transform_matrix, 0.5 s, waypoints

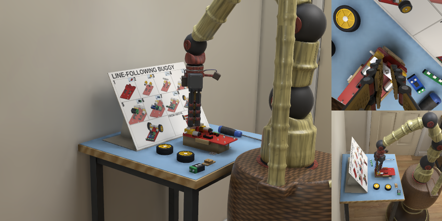R 438 -69 95, 0 0 -100, 66 -75 0, 15. Camera -536 1262 534, 62 -75 -24, -77 -64 1
matrix: 0.750 0.662 0.000 0.438 0.662 -0.750 0.000 -0.069 0.000 0.000 -1.000 0.095; gripper: 0.015

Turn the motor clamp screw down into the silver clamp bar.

matrix: -0.324 0.946 -0.002 0.432 0.946 0.324 0.001 -0.067 0.001 -0.001 -1.000 0.095
